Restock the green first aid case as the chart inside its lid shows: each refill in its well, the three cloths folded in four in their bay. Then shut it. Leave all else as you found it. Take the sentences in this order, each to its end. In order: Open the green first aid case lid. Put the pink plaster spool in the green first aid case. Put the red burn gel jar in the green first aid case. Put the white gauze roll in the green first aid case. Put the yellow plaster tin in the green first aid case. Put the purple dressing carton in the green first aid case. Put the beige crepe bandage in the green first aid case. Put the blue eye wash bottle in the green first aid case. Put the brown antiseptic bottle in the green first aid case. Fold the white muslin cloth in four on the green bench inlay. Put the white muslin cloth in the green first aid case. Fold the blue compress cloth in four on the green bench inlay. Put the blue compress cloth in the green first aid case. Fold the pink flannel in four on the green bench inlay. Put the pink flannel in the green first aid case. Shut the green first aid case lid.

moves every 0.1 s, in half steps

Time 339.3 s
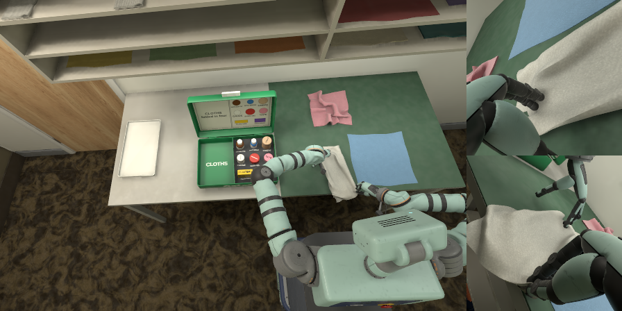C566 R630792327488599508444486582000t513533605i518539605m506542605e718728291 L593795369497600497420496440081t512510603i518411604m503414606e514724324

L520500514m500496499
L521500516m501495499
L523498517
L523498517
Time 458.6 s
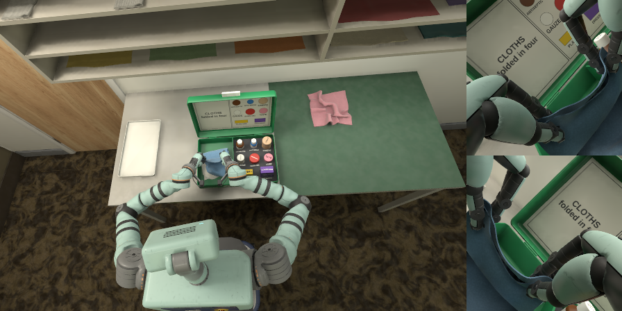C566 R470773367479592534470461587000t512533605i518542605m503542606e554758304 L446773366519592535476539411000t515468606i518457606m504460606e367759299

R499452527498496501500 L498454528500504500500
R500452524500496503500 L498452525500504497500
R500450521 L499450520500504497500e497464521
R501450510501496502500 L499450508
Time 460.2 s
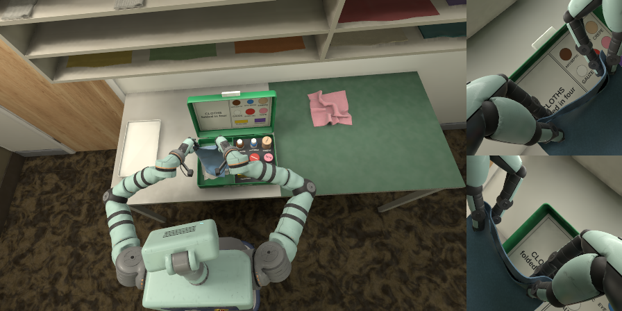C566 R470733365473590534466458584000t512533605i518542605m503541606e555735314 L446733364524590536472542414000t515468606i518457606m504460606e364736309

R502464472 L502464472
R501470473 L502470472
R501474473 L501474473
R501476473 L501476473
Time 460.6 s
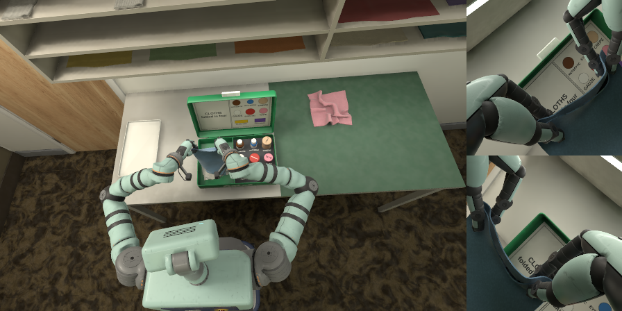C566 R470727359473590534466458584000t512533605i518542605m503541606e556730315 L446727359524590536472542414000t515468606i518457606m504460606e363731310

R501478473 L502478472
R501482470500498500500 L501480470
R501482470 L499482472498502501500
R502484472497498500500 L501486470
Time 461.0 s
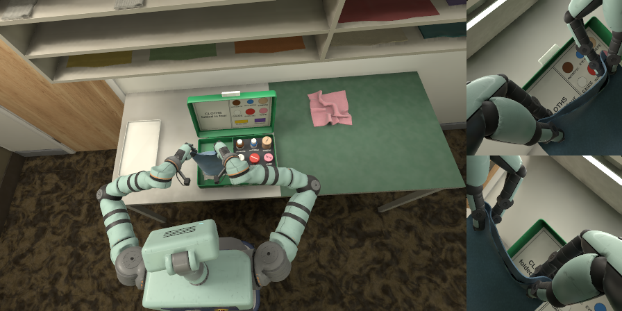C566 R470723354473590534465458584000t512533605i518542605m503541606e557726315 L446723353524590536471542414000t515468606i518457606m504460606e363727310

R501488470 L502488472497502500500
R500490476 L502490477
R501492483 L500494482
R499496490
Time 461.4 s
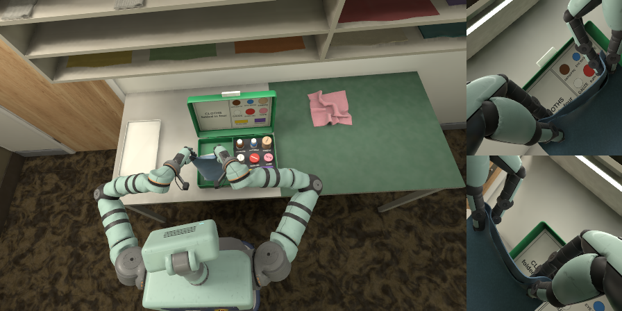C566 R471722349473590533465459584000t512533605i518542605m503541606e558724315 L446722348525591535471541414000t515468606i518457606m504460606e362724310

hold
hold
hold
hold
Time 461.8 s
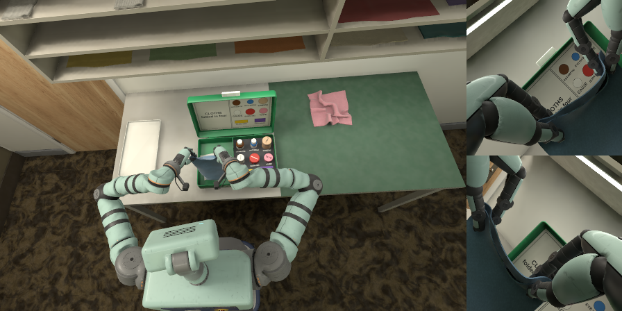C566 R470722348473590533465459584000t512533605i518542605m503541606e558724315 L446722348525591534471541414000t515468606i518457606m504460606e362724310

hold
hold
hold
hold
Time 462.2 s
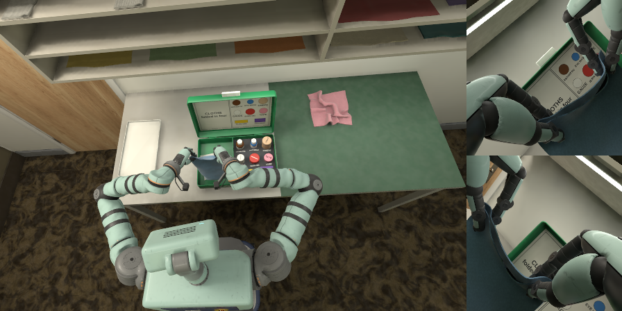C566 R470722348473590533465459584000t512533605i518542605m503541606e558724315 L446722348525591534471541414000t515468606i518457606m504460606e362724310

hold
hold
hold
hold
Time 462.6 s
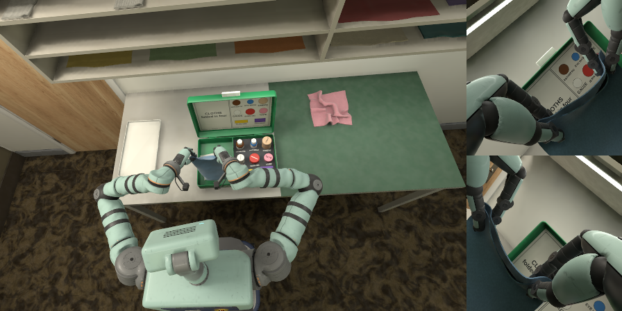C566 R470722348473590533465459584000t512533605i518542605m503541606e558724315 L446722348525591534471541414000t515468606i518457606m504460606e362724310

hold
hold
hold
hold
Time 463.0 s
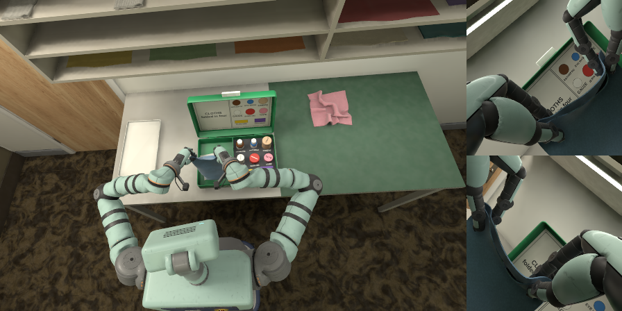C566 R470722348473590533465459584000t512533605i518542605m503541606e558724315 L446722348525591534471541414000t515468606i518457606m504460606e362724310

hold
hold
hold
hold
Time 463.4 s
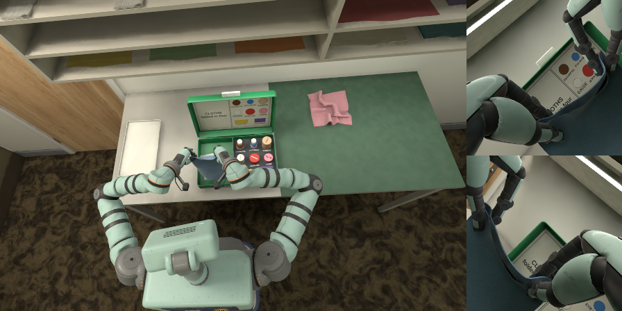C566 R470722348473590533465459584000t512533605i518542605m503541606e558724315 L446722348525591534471541414000t515468606i518457606m504460606e362724310

hold
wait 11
R500502500 L499500498
R500506500 L500506500
R498510504 L500512503
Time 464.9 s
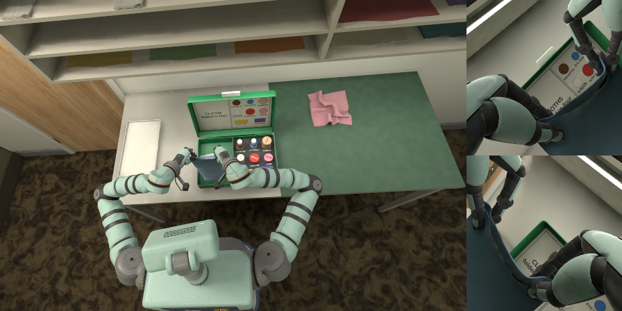C566 R470723349473590533465459584000t512533605i518542605m503541606e558724314 L446723348525591534471541414000t515468606i518457606m504460606e362725310

R498514507 L498514507
R498516510 L499514511
R499514511 L499514511
R499512514 L499512514
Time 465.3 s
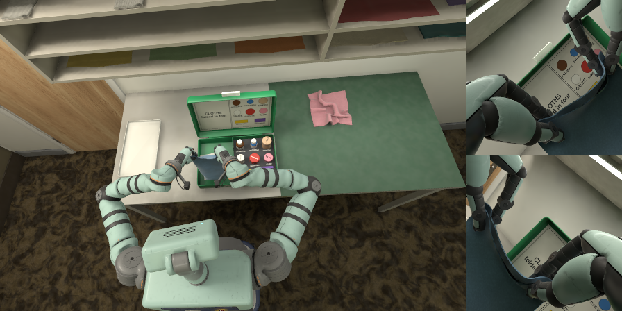C566 R470726352473591533465459584000t512533605i518542605m503541606e558728314 L446727351525591534471541413000t515468606i518457606m504460606e362729309

R499510517 L499510517
R499510520499500498500 L499510520
R498508523 L500508524498500501500
R499508527500502500500 L499508527498498501500
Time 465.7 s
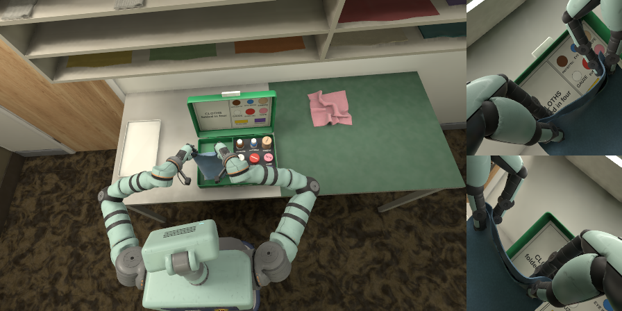C566 R470729357473591532464460585000t512533605i518542605m503541606e557730314 L446729356524591534470540413000t515468606i518457606m504460606e362732309

R499508527500502500500 L499508527
R499508527499502498500 L499508527500498500500
R499508530 L498508528
R499508530 L498508528498500501500
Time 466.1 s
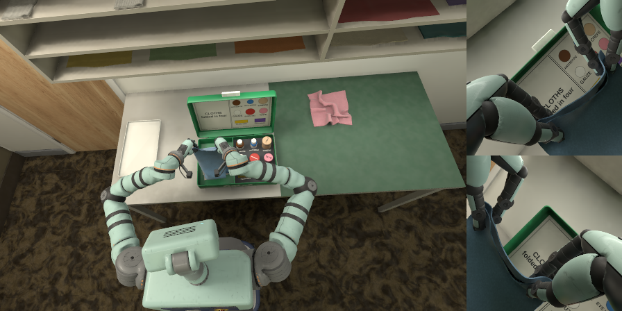C566 R470732364474592531465461585000t512533605i518542605m503541606e555732315 L446732363523591533472539412000t515468606i518457606m504460606e364733310

R498508528500500500500 L499510530
R498510528497500500500 L499510530497500500500
R499510530 L499510530
R499510530499500498500 L499510530
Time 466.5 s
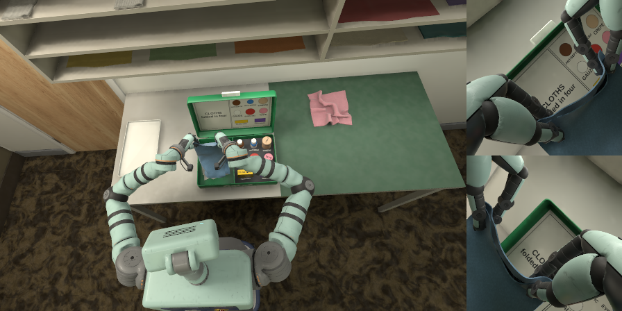C566 R469735371475592530465463586000t512533605i518542605m503541606e553734316 L445735370523592531471537412000t515468606i518457606m504460606e366735311

R498512528499500498500 L498510528498500501500
R499512527499500498500 L499512527
R499512527 L499512527498500501500
R499514527497500500500 L499514527498500501500
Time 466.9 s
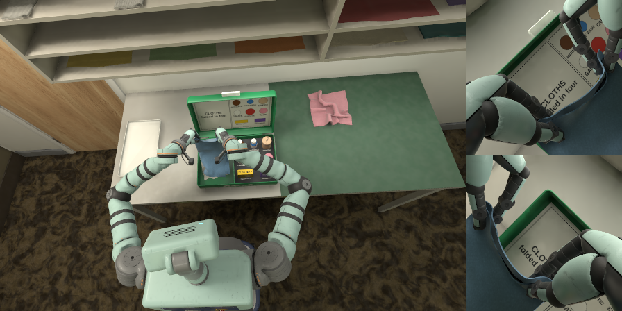C566 R469738378476593528465464586000t512533605i518542605m503541606e551735317 L445738377522593529471535411000t515468606i518457606m504460606e368736311

R499516527 L499514527497500500500
R499516527497500500500 L498516525497498500500
R498516525496502498500 L498518525498500501500
R498516525 L499518527497500503500
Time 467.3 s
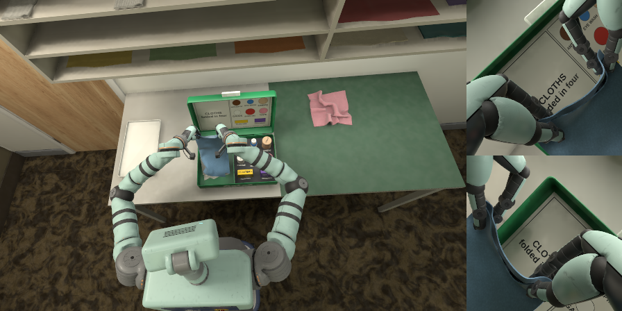C566 R469743384476594525465468588000t512533605i518542605m503541606e548736318 L445743383522594527471533410000t515468606i518457606m504460606e370737312

R500518524499500498500 L500516524
R498518523 L500516521497500500500
R498516523499500498500 L498518523498500501500
R498516523497500497500 L498518523498500501500
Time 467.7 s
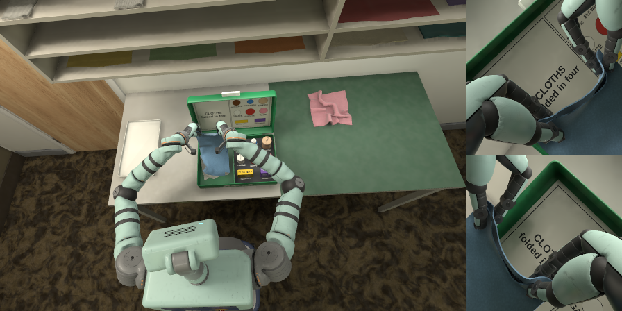C566 R469748390477594524464469588000t512533605i518542605m503541606e545737318 L445748389521595525470530409000t515468606i518457606m504460606e373738313

R500516521497500497500 L500516521497500503500
R499516520 L500516521
R500518518500500497500 L500516518500498503500
R499518517 L500518516
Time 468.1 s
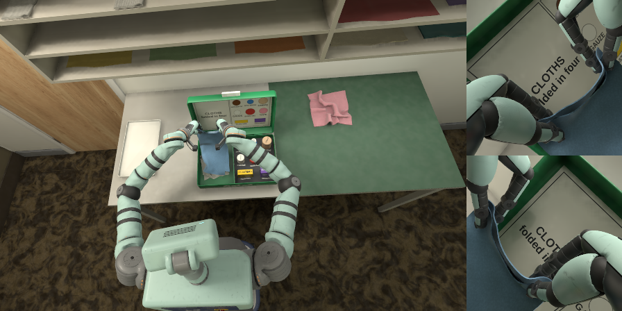C566 R469752395479595522464472589000t513533605i518542605m503541606e541738319 L445752394519595523470528409000t515468606i518457606m504460606e377738315

R499518514499502498500 L499518514
R501520510 L499518511500500500500
R499518508 L499518508
R498518507502502499500 L500518506500498500500
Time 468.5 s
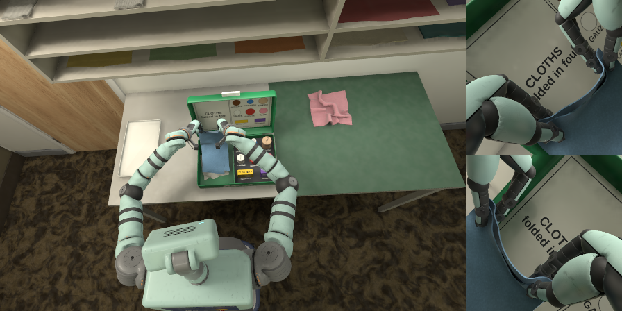C566 R468757399480596521464473589000t513533605i518542605m503541606e539739320 L444757398519596523470528409000t515468606i518457606m504460606e379740315

R500518506 L500518506
R500512503500502500500 L500514503500498500500
R500508500 L500510500
hold
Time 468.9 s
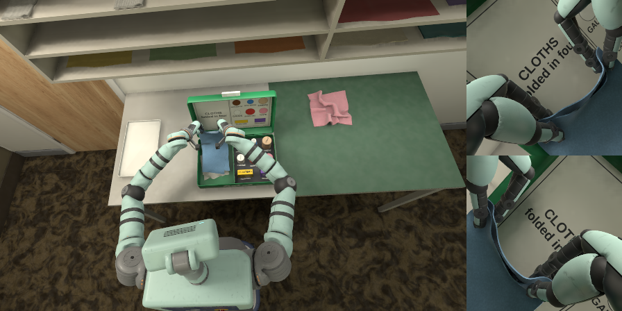C566 R468761400480596522465473590000t513533605i518542605m503541606e538741319 L444761399518596523472527408000t515468606i518457606m504460606e380742315

L500498497
hold
hold
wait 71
R501498492 L501498492
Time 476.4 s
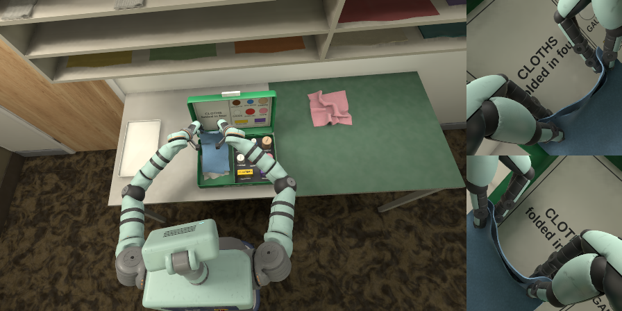C566 R468761400480596522465473590000t513533605i518542605m503541606e538741319 L445761399518596523472527408000t515468606i518457606m504460606e380742315

R501500483 L500498484
R500502476501500502500 L500500476
R501502470 L501502470503500500500
R501502467 L501504467
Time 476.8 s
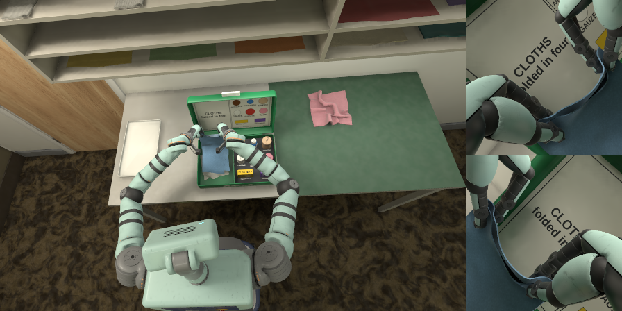C566 R469762395480595522465472589000t513533605i518542605m503541606e541743318 L445762394518595524472529408000t515468606i518457606m504460606e377744313

R503504466502500499500 L501504467
R503506466503500500500 L500506466502500499500
R501508467 L501506465
R500508466501502502500 L501508465503498500500
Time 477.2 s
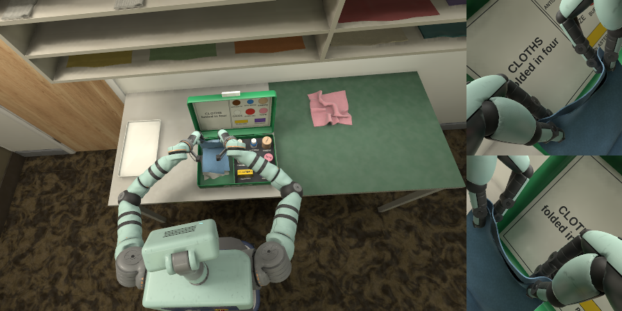C566 R469764388480595524466470589000t513533605i518542605m503541606e545747315 L445764387519595526472530409000t515468606i518457606m504460606e374748310

R501510465 L501510465
R503512463501500502500 L501512465502500499500
R501510465504502502500 L501512465502498499500
R501512467 L501512467503498500500
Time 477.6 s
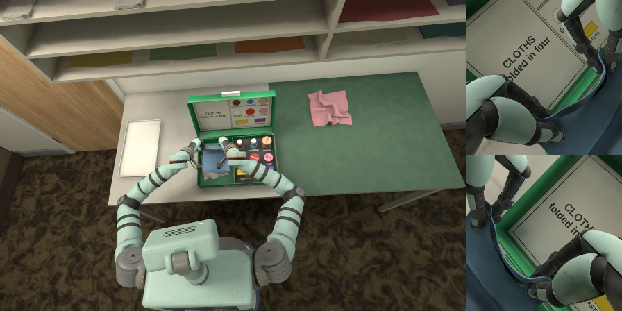C566 R469768380479594527468467589000t513533605i518542605m503541606e548752311 L445768379519594528474532409000t515468606i518457606m504460606e371752306

R502514469503502500500 L501514470503498500500
R501514470 L501516470503498500500
R501516470504500499500 L502516472503500500500
R502518472504502499500 L502516472504500499500
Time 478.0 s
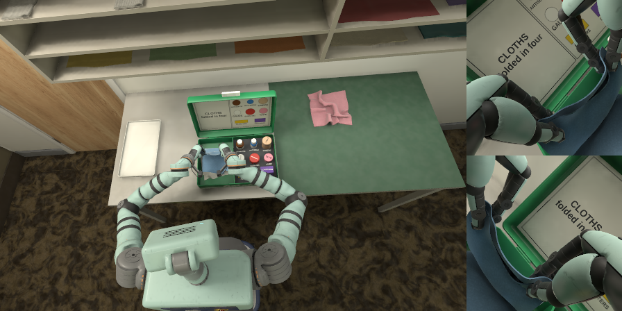C566 R469772374479593530469465588000t513533605i518542605m503541606e550756307 L445772373519593531475535410000t515468606i518457606m504460606e369757302

R502516475503502500500 L502516472506498500500
R499516474503502500500 L502516475
R500518476503502500500e507514486 L502518477503498500500
R502516477503500500500 L502516477503498500500
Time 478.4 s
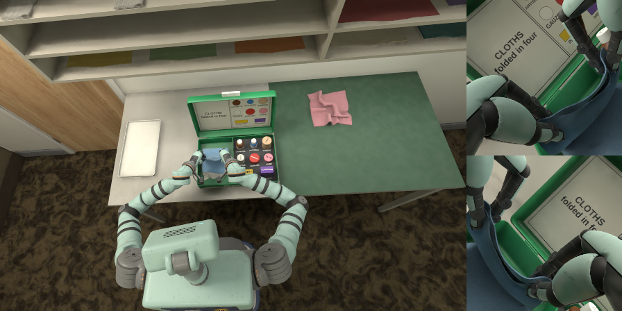C566 R470776369480592532470463588000t513533605i518542605m503541606e551760304 L446776368518592534476537410000t515468606i518457606m504460606e368762298

R502516477503500500500 L502516477503498500500e495510488
R501516480503502500500 L502516477e495510488
R501516480503502500500 L501516480503500500500
R501514480 L501514480
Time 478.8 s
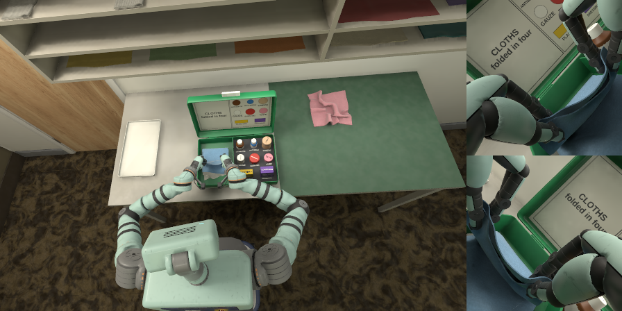C566 R470780365480592534471461587000t513533605i518542605m503541606e552764300 L446780364518592536477539411000t515468606i518457606m504460606e368765295

R501514480503500500500 L500514482502500499500
R500516482 L501514483502498499500
R500516484501502502500 L501514483
R501510489 L502512487
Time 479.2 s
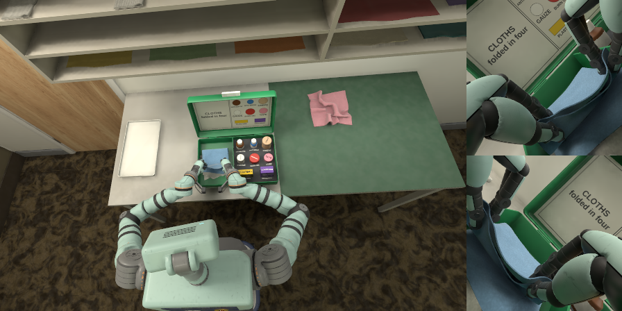C566 R470784361479591536472460587000t513533605i518542605m503541606e553767296 L446784361518591537478540411000t515468606i518457606m504460606e367768292

R501506492 L501508492502500499500
R500502494
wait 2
Rt504531484 L500498497t502464482m501511493
Rt503522490i499488494m501495496 Lt501475489i499513494m500504496
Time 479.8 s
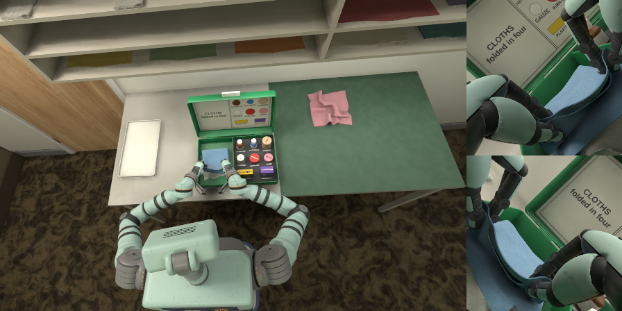C566 R470785361479591536472460587000t513533605i518542605m503541606e553768295 L446785360519591537478541411000t515468606i518457606m503460606e367769290

Rt501503497i500505499m500508499 Lt499495496i500497499m500491499
Rt500489500i501515501m500515500 Lt498510498i500485500m500486500
Rt501486500i503517500m500514499 Lt498513498i500482500m501483500
Rt501485501i502514500m500512500 Lt498515499i500486499m500486500
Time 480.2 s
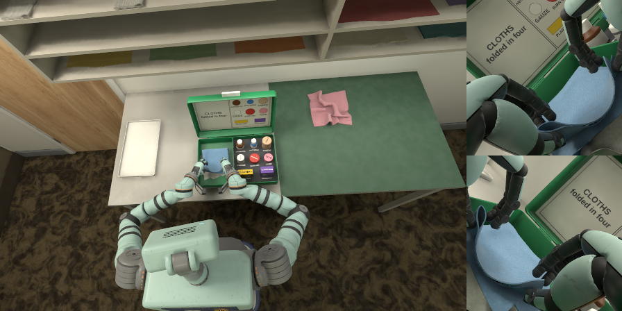C566 R470785361479591536472460587020t513524605i518556606m503555605e553768295 L446785360519591537478541411019t513476604i518443606m503445605e367769290

Rt500493500i500506499m500506499 Lt499508500i500495500m500493500
Rt500498500i500501500m500502500 Lt500502501m500498500
Li500501500m500501500
Ri500499500 Lt500499500
Ri500499500 Li500501500
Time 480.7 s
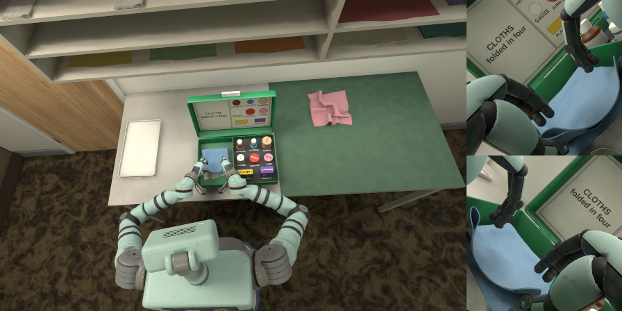C566 R470785361479591536472460587027t513520605i518559605m503559605e553768295 L446785360519591537478541411026t513480604i518441605m503441605e367769290

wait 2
R500496494 L500494494
R499494490i500501500m500501500 L501492492t500501500i500499500m500499500
R501488486 L500490487
R501484483t500499500 L500484484
